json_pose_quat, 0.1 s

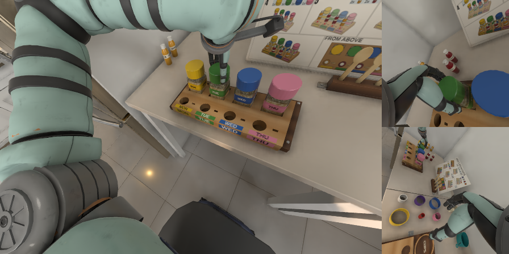R 505 -504 1091, 0 0 -100, 68 74 0, 64, tips 12 1 105, 18 78 105, 4 78 105. L 544 185 912, 0 -1 -100, -76 -65 0, 64, tips 12 -1 104, 17 -78 105, 4 -78 105. Base. Head 33 40. Camera 252 45 1150, 35 42 -84, 51 -84 -20
{"right": {"position": [0.505, -0.504, 1.091], "rotation": [0.001, 0.362, 0.932, 0.001], "gripper": 0.064, "thumb": [0.012, 0.001, 0.105], "index": [0.018, 0.078, 0.105], "middle": [0.004, 0.078, 0.105]}, "left": {"position": [0.544, 0.185, 0.912], "rotation": [0.002, 0.908, -0.418, 0.003], "gripper": 0.064, "thumb": [0.012, -0.001, 0.104], "index": [0.017, -0.078, 0.105], "middle": [0.004, -0.078, 0.105]}, "base": [0.000, 0.000, 0.000], "head": [0.578, 0.702]}

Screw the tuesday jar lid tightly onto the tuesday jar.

{"left": {"position": [0.545, 0.185, 0.912], "rotation": [0.001, 0.908, -0.418, 0.001], "gripper": 0.063, "thumb": [0.013, -0.003, 0.104], "index": [0.017, -0.076, 0.105], "middle": [0.004, -0.076, 0.105]}}
